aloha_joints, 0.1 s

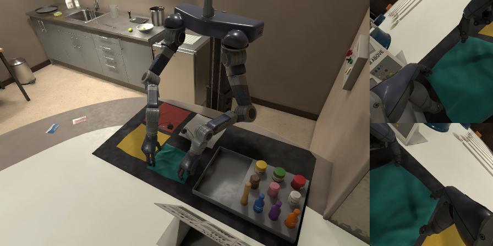R joints -7 53 -62 49 34 -55 30, 571 103 29, -14 1 -99, 90 41 -12, 86, tips 15 -4 124, 23 97 127, 6 98 125, -10 40 66, -21 39 60. L joints 62 31 -67 84 28 -66 9, 521 291 29, -12 -7 -99, -99 -4 12, 86, tips 15 3 124, 24 -97 125, 6 -98 125, -10 -40 66, -21 -39 59. Torso joints 791. Base. Camera 1011 797 989, -51 -53 -67, -69 72 -4
[1.086, 0.550, -1.175, 1.468, 0.494, -1.150, 0.156, 0.90, 0.015, 0.003, 0.124, 0.024, -0.097, 0.125, 0.006, -0.098, 0.125, -0.010, -0.040, 0.066, -0.021, -0.039, 0.059, -0.127, 0.922, -1.077, 0.853, 0.589, -0.958, 0.526, 0.90, 0.015, -0.004, 0.124, 0.023, 0.097, 0.127, 0.006, 0.098, 0.125, -0.010, 0.040, 0.066, -0.021, 0.039, 0.060, 0.791, 0.000, 0.000, 0.000]

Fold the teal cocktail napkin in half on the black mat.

[1.113, 0.493, -1.176, 1.517, 0.411, -1.124, 0.222, 0.86, 0.015, 0.002, 0.124, 0.024, -0.096, 0.125, 0.006, -0.096, 0.125, -0.010, -0.040, 0.066, -0.021, -0.039, 0.059, -0.103, 0.888, -1.086, 0.923, 0.486, -0.951, 0.658, 0.86, 0.015, -0.002, 0.124, 0.023, 0.099, 0.125, 0.006, 0.096, 0.125, -0.010, 0.041, 0.066, -0.021, 0.039, 0.059, 0.791, 0.000, 0.000, 0.000]
